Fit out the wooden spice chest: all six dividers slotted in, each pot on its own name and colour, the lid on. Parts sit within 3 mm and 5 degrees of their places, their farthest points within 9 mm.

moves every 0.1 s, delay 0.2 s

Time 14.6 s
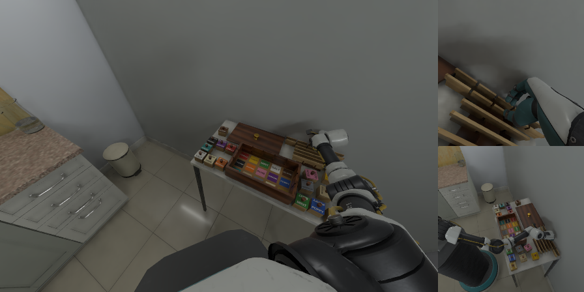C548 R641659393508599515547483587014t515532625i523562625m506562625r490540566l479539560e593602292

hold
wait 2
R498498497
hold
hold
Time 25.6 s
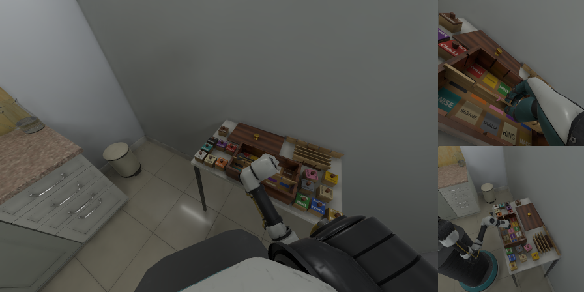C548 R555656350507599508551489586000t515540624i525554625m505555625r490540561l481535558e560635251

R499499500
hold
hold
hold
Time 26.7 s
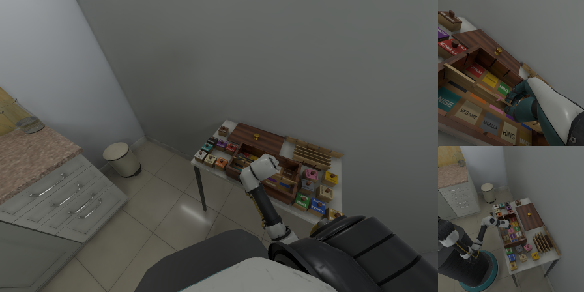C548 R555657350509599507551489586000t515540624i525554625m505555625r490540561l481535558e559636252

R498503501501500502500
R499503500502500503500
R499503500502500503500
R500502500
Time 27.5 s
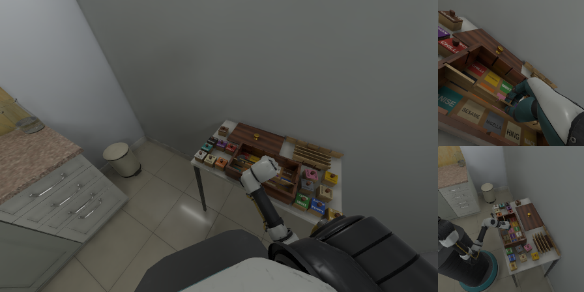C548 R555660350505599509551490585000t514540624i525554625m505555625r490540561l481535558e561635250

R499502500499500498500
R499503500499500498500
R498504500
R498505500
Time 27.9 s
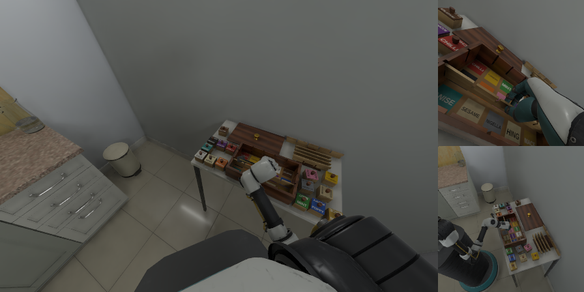C548 R555661350507599508551490585000t515540624i525554625m505555625r490540561l481535558e560635250

R499505499
R499505499
R499505500
R499505500
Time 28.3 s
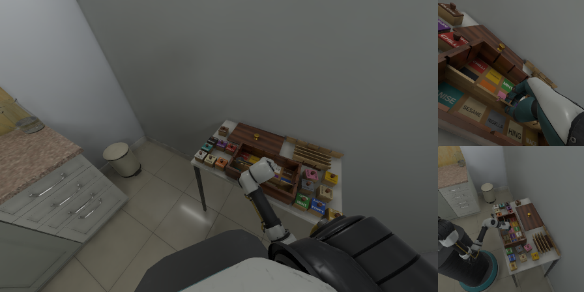C548 R555663350508599507551490585000t515540624i525554625m505555625r490540561l481535558e559635250

R499505500
R499504500
hold
hold
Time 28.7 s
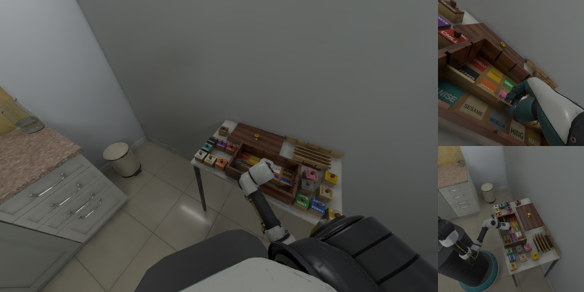C548 R555665350508599507551490585000t515540624i525554625m505555625r490540561l481535558e558636249

R499500500t504529486i496488495m500487493l500500501
R499498500t501512496i499495498m500495498l500500501
Rt500499500i500501500m500501500l501500500
R499498500t500497500i501503500m499503500l501500500
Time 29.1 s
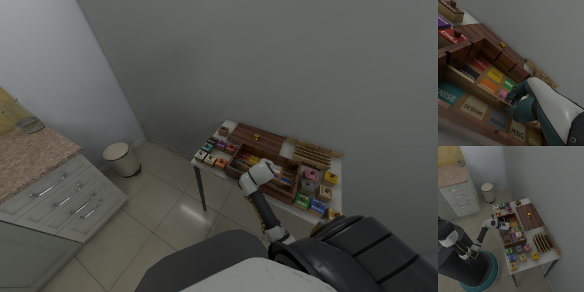C548 R555665350508599507551490585000t515540624i525554625m506555625r490540561l481535559e559636250

Rt500496500i500505500m499505500
Rt500493499i500507500m500506500r500500502l500501500
Rt500494500i499504501m500503500
Rt500497500i499501501m501501500l500501500
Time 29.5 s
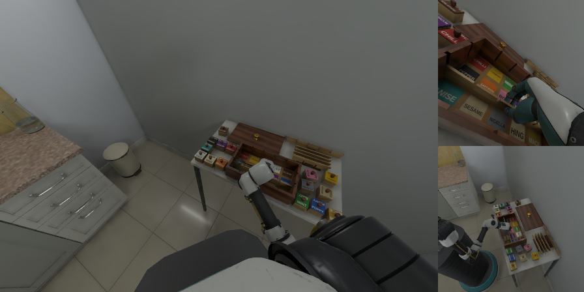C548 R555665350508599507551490585007t515536625i526558625m505559625r490540561l481535559e559636249

R499497500i499499500r500500502l500501500
R499495500i499499500
R499489500r500500502l500501500
R499483500r499500502l500501500
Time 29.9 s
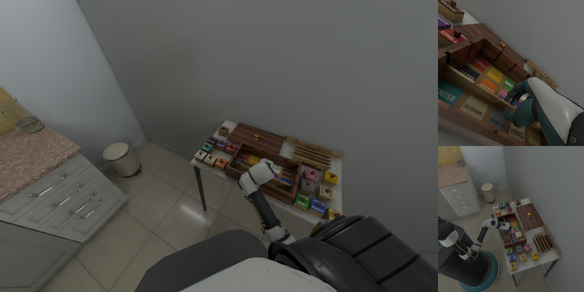C548 R555665350508599507551490585014t515532625i524561625m506561625r491540564l480536559e559636249

R499473500
R499465500l500501500
R498465500l500501500
R499473500l500501500
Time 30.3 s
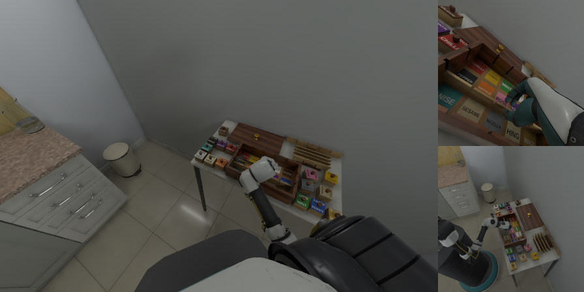C548 R555657350508599507551490585014t515532625i524561626m506561625r490540566l479537559e560635252

R499484499
R499492500l500501501
hold
hold
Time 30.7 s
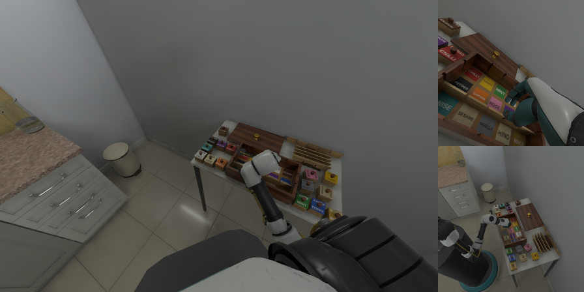C548 R555648350508599507551490585014t515532625i524561626m506561625r490540566l479538559e560635255

hold
B499499501
B495495503
B490490506
B485485510
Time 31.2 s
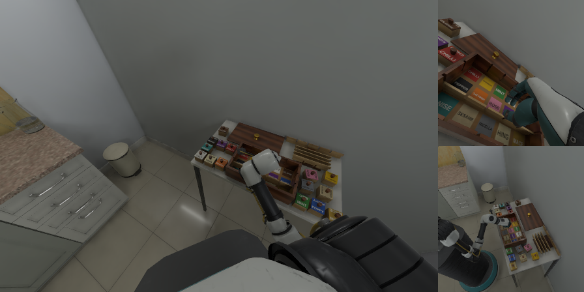C548 R555648350508599507551490586014t515532625i524561626m506561625r490540566l479539560e561635255

B480481513
B476477515
B473474516
B470472518
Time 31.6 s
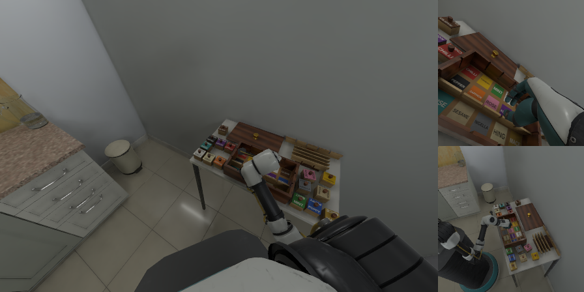C548 R556648350508599507551490586014t515532625i524561626m506561625r490540566l479539560e563635254

B469470520
B469469521
B468468521
B469470520
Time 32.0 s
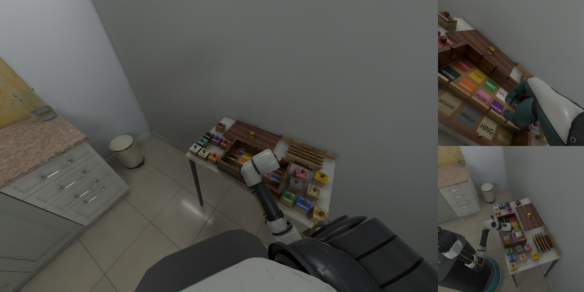C548 R555648350508599507551490585014t515532625i524561626m506561625r490540566l479539560e563635255

B469470519
B472473517
R498498500 B475476516
B479480514
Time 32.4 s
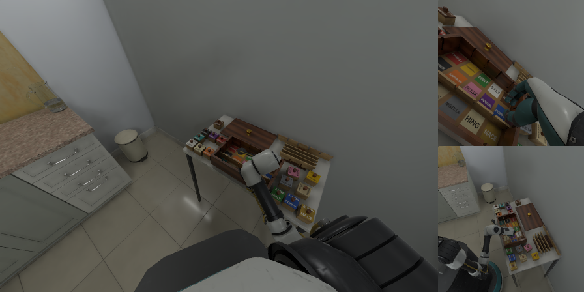C548 R555648350508599507551490586014t515532625i524561626m506561625r490540566l479539560e561635255

B483483511
B488488508
B493493504
hold
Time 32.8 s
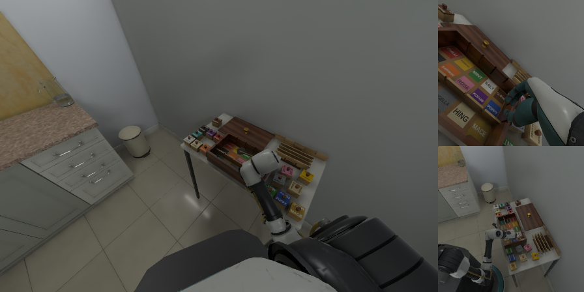C548 R554648350507599507551490586014t515532625i524561626m506561625r490540566l479539560e559635256

hold
hold
hold
hold
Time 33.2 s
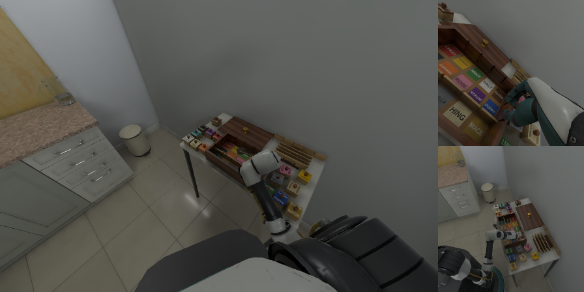C548 R555648350508599507551490586014t515532625i524561626m506561625r490540566l479539560e559635255

R502497500t500499500i500502500m500501500
R503495502501500500500
R509492507502501499500
R517492514503501498500m500501500
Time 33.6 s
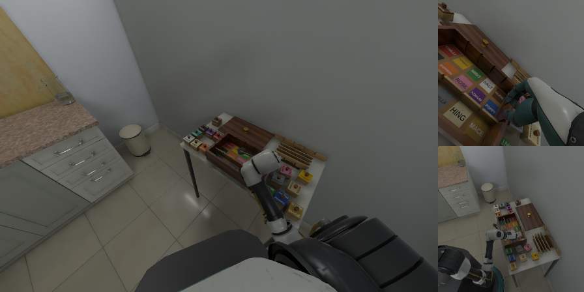C548 R555648350508599507551490585015t515532625i524562626m506562625r490540566l479539560e561635256

R530493523505502497500
R541494530507502496500
R547495534507503496500
R549496536508503496500
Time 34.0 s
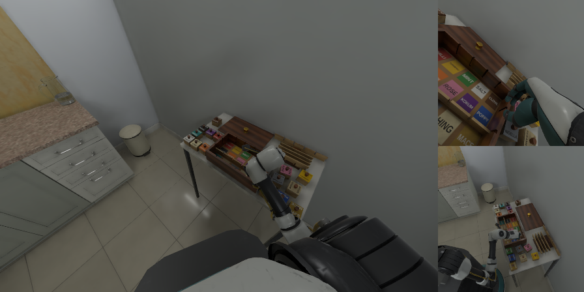C548 R564646357510599512552484584016t515531625i524563626m506563625r490540566l479539560e576629261

R548497536508503495500
R547497536508503495500
R547498536508503495500
R548500536508503495500
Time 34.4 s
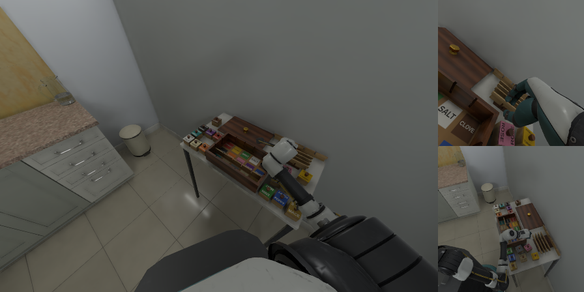C548 R583645371517596521554473580016t515531625i524563626m506563625r490540566l479539560e590618267

R548503535508503495500
R549506535508503495500
R548512535508503494500
R545517534508503494500
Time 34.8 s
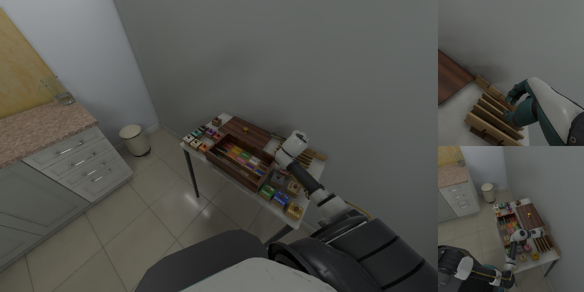C548 R603645386523593530556462574016t515531625i524563626m506563625r490540566l479539560e593614274

R537526528507502495500
R527531521505501496500
R515528512
R504521505
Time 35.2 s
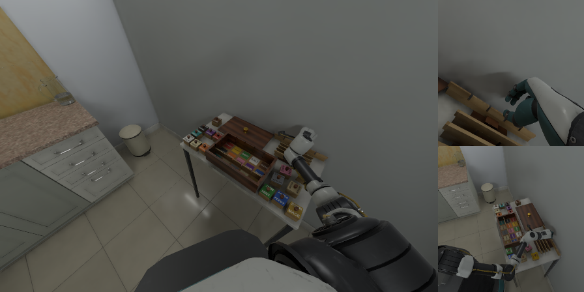C548 R621653398530588537555452568016t515531625i524563626m506563625r490540566l479539560e585615285

R501514502500500500500
R500511502m500504501
hold
Rm500505501
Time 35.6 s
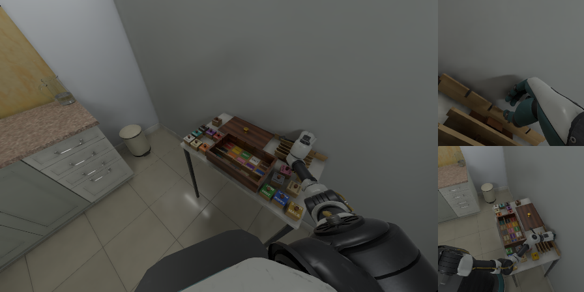C548 R624660401532586539555449566015t515531625i524563626m506560625r490540566l479539560e582615289

R499503502m500506501
hold
Rm500507502
R500506502m500507502
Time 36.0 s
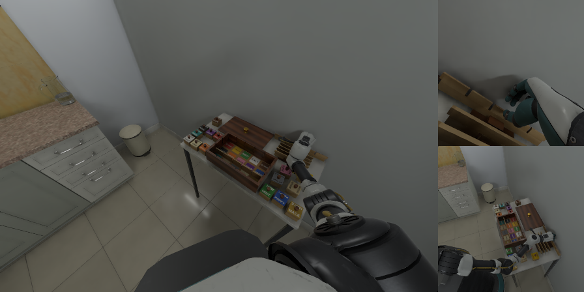C548 R624660401533586540555448566015t515531625i524563626m506560624r490540566l479539560e582616289

R501512503498500502500m500508502
R501518503
R501519504497500502500m500509502
R501517504
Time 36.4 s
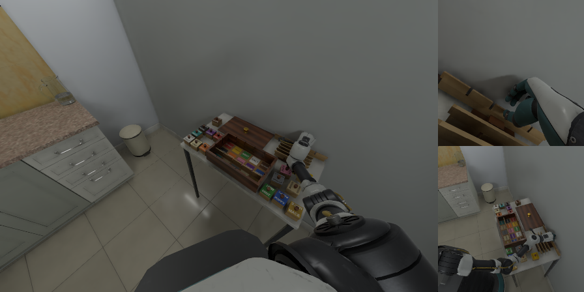C547 R624662401533586540555448566015t515531625i524563626m506560625r490540566l479539560e581616290

R501511504m501510502
hold
Rm501510502
Rm501511503
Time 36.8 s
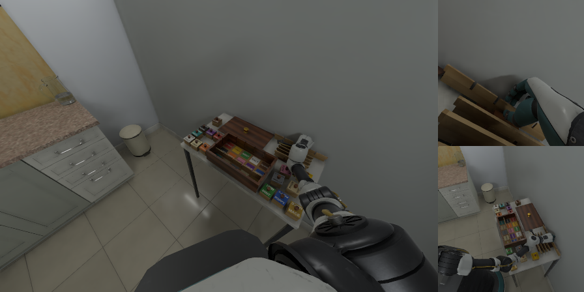C547 R625666401533586540555448566015t515531625i524563626m506560625r490540566l479539560e579616292

Rt500506500i500494500m500501502
R500505504m500498501
R500506504t500506500i500494500m500496501
Rt500506499i500493499m500495500
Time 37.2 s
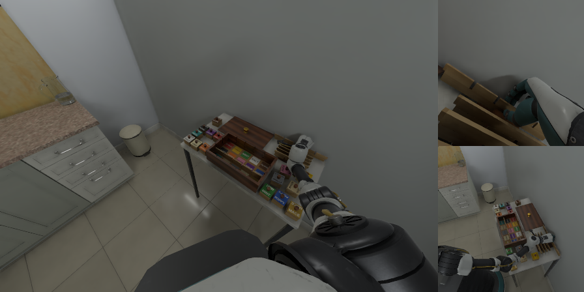C548 R625666401533586539555449566008t515535625i524559626m506558625r490540566l479539560e579615292

Rt501500500i500494500m500501500
Rt501508497i499496498m500497498
Rt503521492i497491496m499492495r500500497l500500498
Rt504533485i496486493m499487493l501500497
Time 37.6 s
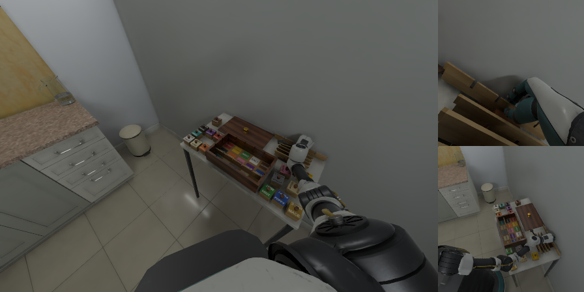C548 R624667401532586539555450566004t515536625i524554626m506555625r490540566l479539560e578615292

Rt505535483i496485493m499485492
Ri496484493r500500497l501501497
Ri497484492m499484491
Rt507532483i498483492r500500497l500500498
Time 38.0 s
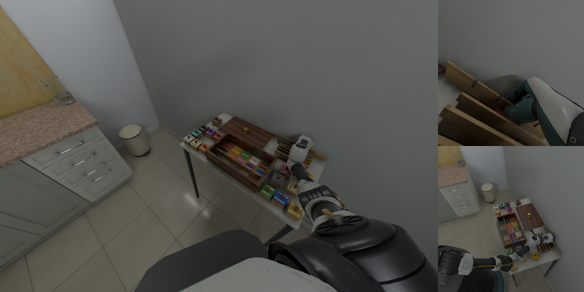C548 R624667401532587538555450567000t513539624i521554625m501554625r490540563l479539557e578615292

Rm503484490l502497501
Rm497483490
Ri502482491m497483489l502498502
Rl502498503
